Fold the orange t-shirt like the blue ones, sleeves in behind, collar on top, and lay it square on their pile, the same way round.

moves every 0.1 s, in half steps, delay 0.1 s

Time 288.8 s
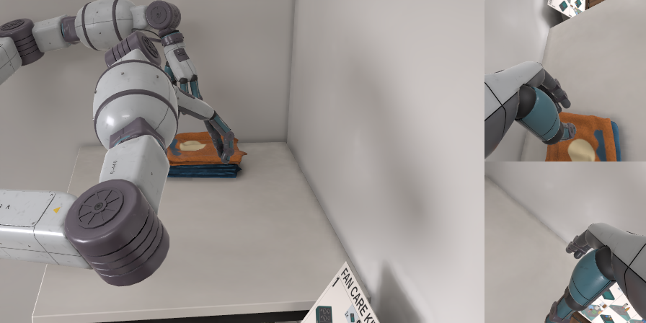C523 R479634557501600500595499532119t521486652i530630653m505630655e465614438 L463643678499598519435485574030t521468654i530418655m506418655e341608703

L527516554504468491500t500498500i500501500m500501500
L528518556504468491500t500497500i500503500m500501500
R500500500 L528520556507468490500t500494498i500504499m500502499e493498501
L528522556507466490500t500502500i500499500m499500500
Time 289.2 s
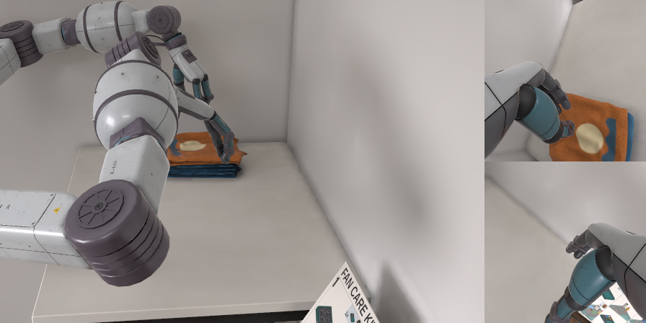C523 R479634557501600500595500532119t521486652i530630653m505630655e465614438 L469646689500598522419487558023t522463653i530421654m506419654e340609704

L526524556505464489500m500499501
L525526557505464489500
L522528558507466490500t500502501
L521528556506466492500
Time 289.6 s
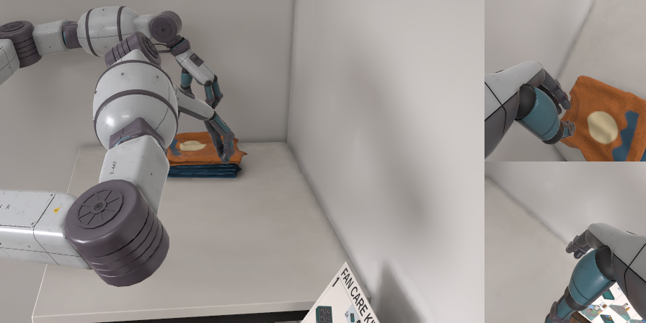C523 R479634557501600500595500532119t521486652i530630653m505630655e465614438 L474651701500597525407491535024t522464653i530420654m506419655e339609704

L520528553506466492500e501496498
L518528549507466490500
L516528548507468490500
L515530546504470491500
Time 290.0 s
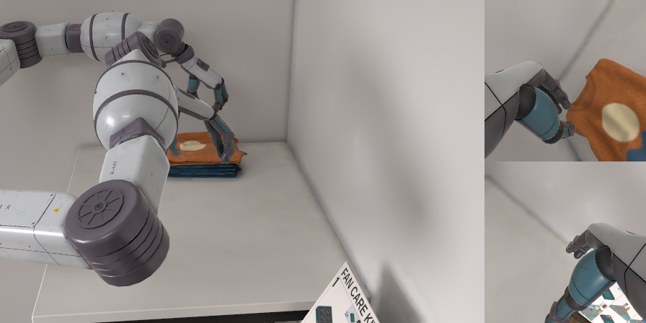C523 R479634557501600500595500532119t521486652i530630653m505630655e465614438 L478657713498596529401495511025t521465653i530420654m506419655e340609704

L514530543504470491500
L512528539506472492500
L511528537505474494500
L509526536505476494500
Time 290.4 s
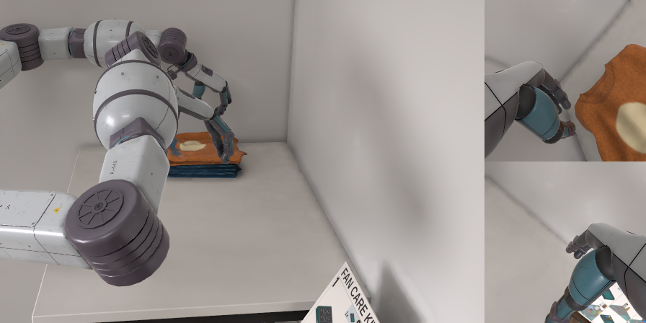C523 R479634557501600500595500532119t521486652i530630653m505630655e465614438 L481662722497595531401501490025t521465653i530420654m506419655e342611704

L508526533505476494500e513500497
L505524530504478496500
L505522525503482495500
L504520524502488496500
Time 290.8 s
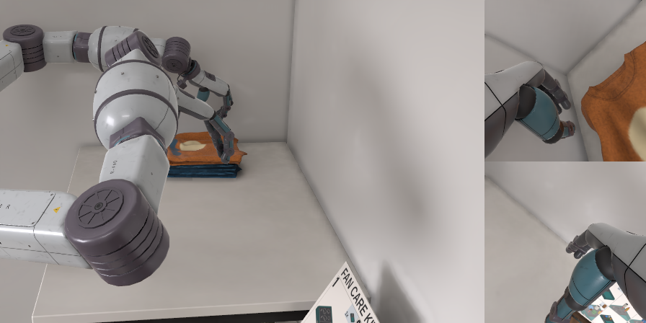C523 R479634557501600500595499532119t521486652i530630653m505630655e465614438 L483668729495594533404505473025t521465653i530420654m506419655e345612703

L503518521501492498500
L504514518
L504514515
L502514514
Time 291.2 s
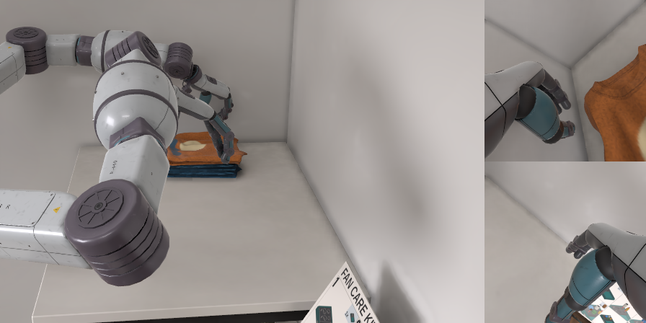C523 R479634557501600500595500532119t521486652i530630653m505630655e465614438 L483672734495594533406506467025t521465653i530420654m506419655e346614703

L500512513
L501510512
L502508510
L502508510
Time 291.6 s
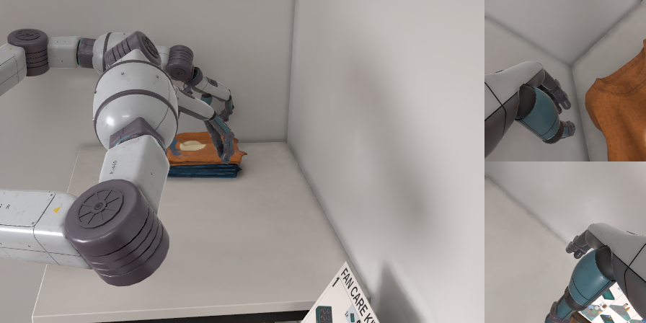C523 R479634557501600500595500532119t521486652i530630653m505630655e465614438 L484674737495594534406506467025t521465653i530420654m506419655e347615703

L500508509
hold
hold
hold
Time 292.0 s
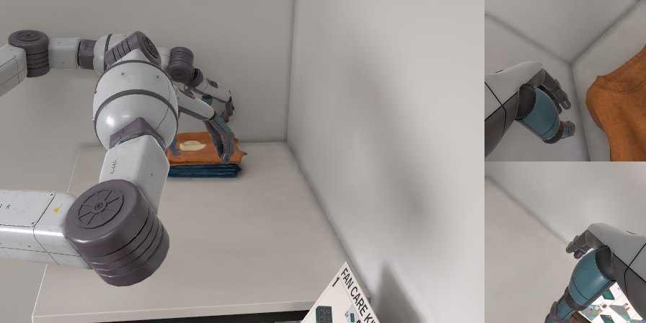C523 R479634557501600500595500532119t521486652i530630653m505630655e465614438 L484675738495594534406507467025t521465653i530420654m506419655e347616703

L500504500
L500506500
L500510500
L500510500
L500510500
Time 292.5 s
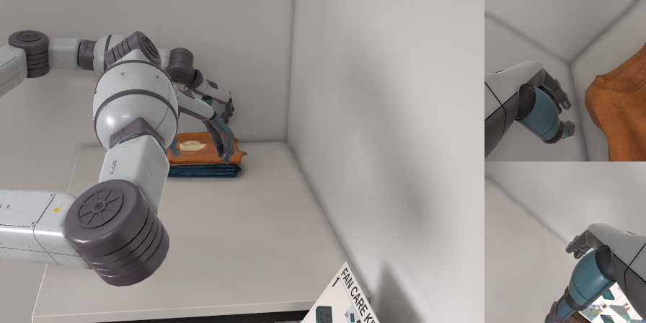C523 R479634557501600500595500532119t521486652i530630653m505630655e465614438 L484677738495594534406507467025t521465653i530420654m506419655e347616704

L500508500e503498499
Re499496497 L500510500e499494497
L500512500
L502512501
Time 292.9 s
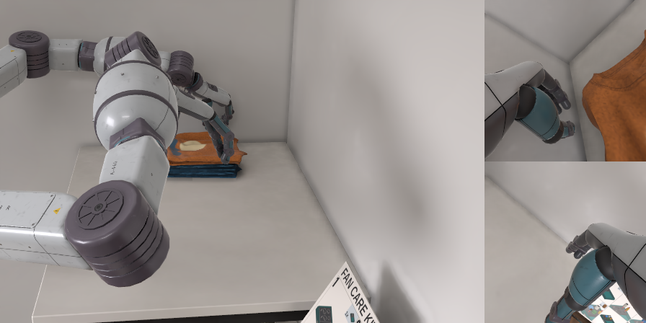C523 R479634557500600500595500532119t521486652i530630653m505630655e465614438 L484679738495594534406506467025t521465653i530420654m506419655e347616703

L500518500
L502518496
L501518494
L501512489
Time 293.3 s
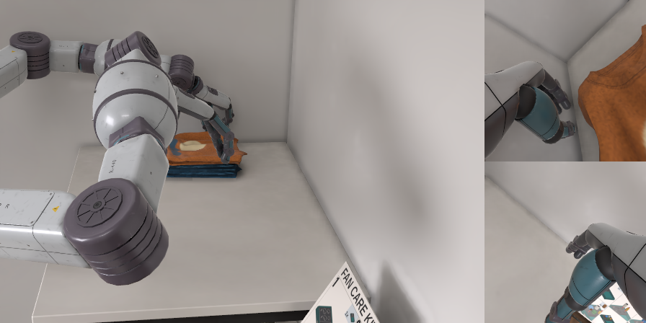C523 R479634557501600500595500532119t521486652i530630653m505630655e465614438 L484682738495594534406507467025t521465653i530420654m506419655e348617704

L501506485
L503502481
L504502479
L504502479
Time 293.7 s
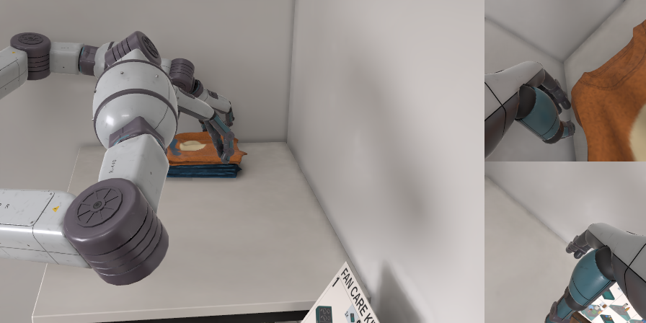C523 R479634557501600500595500532119t521486652i530630653m505630655e465614438 L484684735495594534406507467025t521465653i530420654m506419655e348618704

L503500481
L502500483
L502500483
L503500486
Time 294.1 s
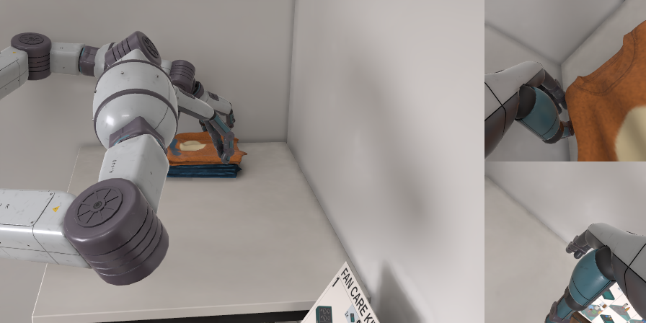C523 R479634557501600500595500532119t521486652i530630653m505630655e465614438 L485684731495594534406507467025t521465653i530420654m506419655e348618703

L503500486
L502500487
L501500489
L502500492
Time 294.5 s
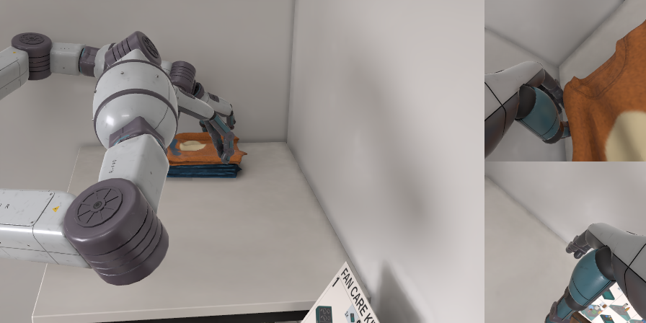C523 R479634557501600500595500532119t521486652i530630653m505630655e465614438 L485684728495594534406507467025t521465653i530420654m506419655e349618703

L502500492e504490497
L502500492e504490497
L502498492e498496499
L501502494
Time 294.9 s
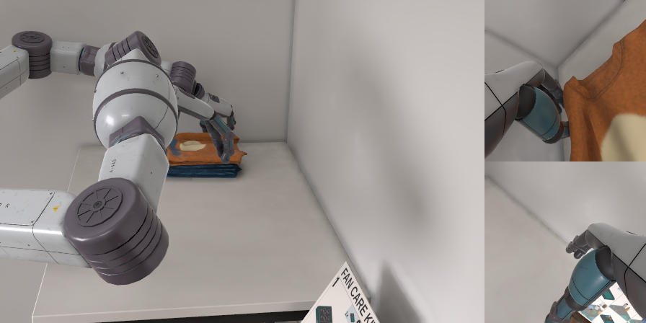C523 R479634557501600500595499532119t521486652i530630653m505630655e465614438 L486684727495594534406507467025t521465653i530420654m506419655e349616703

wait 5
L500500500i500499501
Lt502500500
L500500504
L498500508
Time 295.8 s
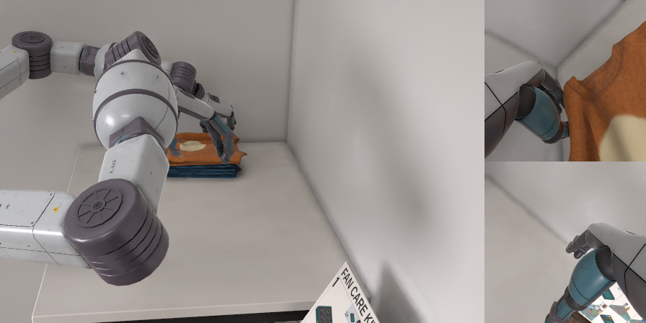C523 R479634557501600500595500532119t521486652i530630653m505630655e465614438 L486684726495594534406507467025t521465653i530419655m506419655e349617703

L499500511
L498500513t499500500
L497500514t499500500
L495498518i500501499
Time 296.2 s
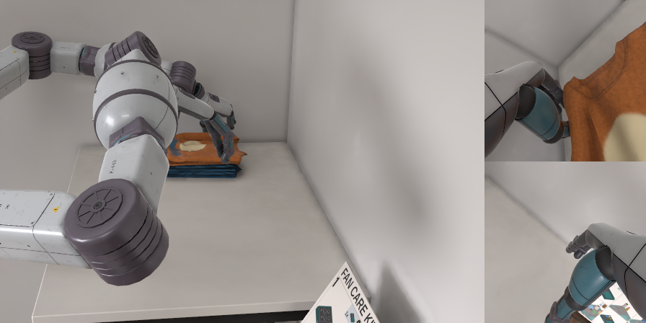C523 R479634557501600500595500532119t521486652i530630653m505630655e465614438 L486684728495594534406507467025t522465653i530419655m506419655e349617703

L496496521
L497496523
L497494523
L497492523
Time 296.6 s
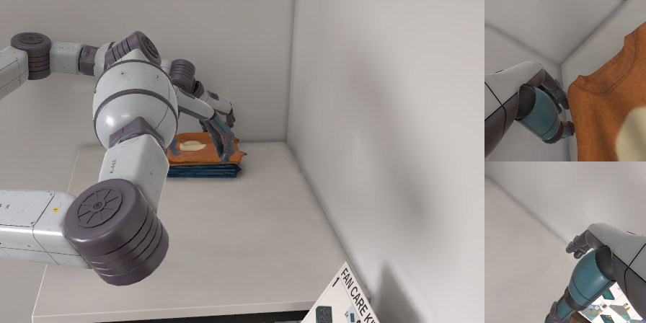C523 R479634557501600500595500532119t521486652i530630653m505630655e465614438 L485683732495594534406507467025t521465653i530420654m506419655e348618703

L496486521
L496480516e494488499
L499474511
L501472507
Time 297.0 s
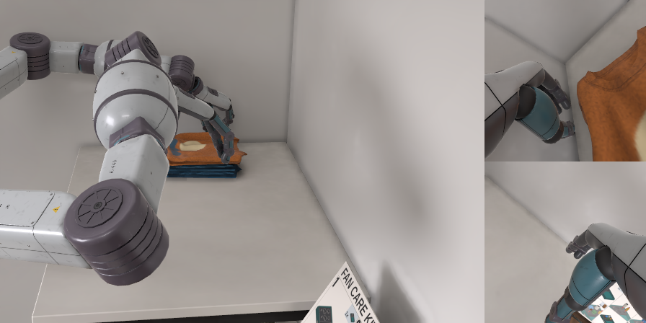C523 R479634557501600500595500532119t521486652i530630653m505630655e465614438 L484681736495594534406506467025t521465653i530420654m506419655e348617704

L498478504
L499478502
L499480502
L500480500
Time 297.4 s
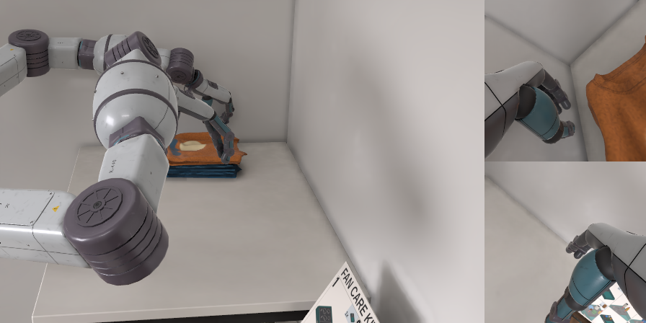C523 R479634557501600500595500532119t521486652i530630653m505630655e465614438 L484676737495594534406507467025t521465653i530420654m506419655e347615703

L500482500
L501486498
L502488501
L500490500
